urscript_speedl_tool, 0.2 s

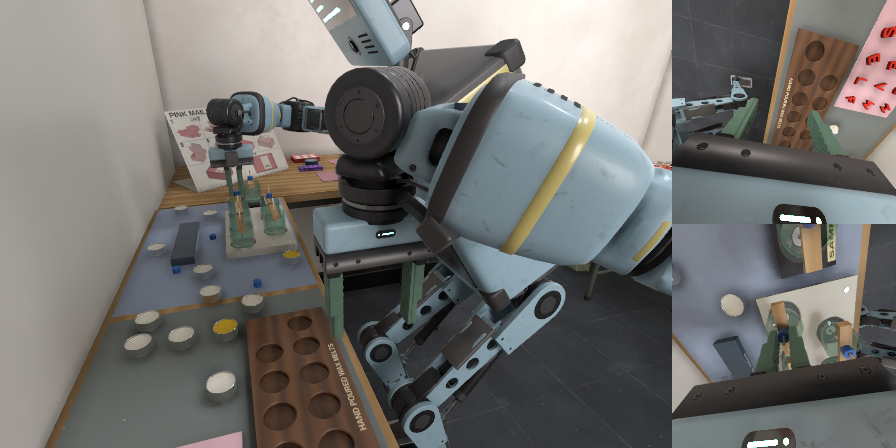R -282 317 983, 1 100 0, 96 -1 28, 15. L 35 245 321, 0 100 0, -96 0 -27, 70. Base. Camera 408, -1 40 92, 100 2 0

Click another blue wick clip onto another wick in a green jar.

speedl(in_tool([0.000, 0.003, 0.015, 0.00, 0.00, 0.00]), a=5) # right
rq_move(238) # right
speedl(in_tool([0.000, 0.000, 0.000, 0.00, 0.00, 0.00]), a=5) # left
rq_move(94) # left
set_base([0.000, 0.000, 0.00])
